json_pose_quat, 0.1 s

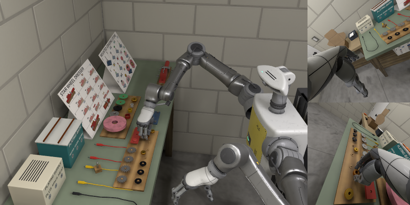R 626 -164 35, 0 0 -100, 50 87 0, 15, tips 16 35 134, 26 68 135, 7 64 135, -11 44 64. L 462 402 202, 0 0 -100, -100 0 0, 104, tips 9 10 133, 25 -112 135, 7 -113 135, -11 -113 131. Base. Camera 610 1180 1083, -1 -85 -53, -100 2 0
{"right": {"position": [0.626, -0.164, 0.035], "rotation": [0.000, -0.259, -0.966, 0.001], "gripper": 0.015, "thumb": [0.016, 0.035, 0.134], "index": [0.026, 0.068, 0.135], "middle": [0.007, 0.064, 0.135], "ring": [-0.011, 0.044, 0.064]}, "left": {"position": [0.462, 0.402, 0.202], "rotation": [0.001, 0.707, -0.707, 0.000], "gripper": 0.104, "thumb": [0.009, 0.010, 0.133], "index": [0.025, -0.112, 0.135], "middle": [0.007, -0.113, 0.135], "ring": [-0.011, -0.113, 0.131]}, "base": [0.000, 0.000, 0.000]}

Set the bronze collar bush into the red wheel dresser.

{"right": {"position": [0.626, -0.169, 0.060], "gripper": 0.000, "thumb": [0.017, 0.043, 0.132], "index": [0.025, 0.063, 0.134], "middle": [0.007, 0.062, 0.134], "ring": [-0.011, 0.045, 0.062]}, "left": {"position": [0.461, 0.402, 0.202]}}
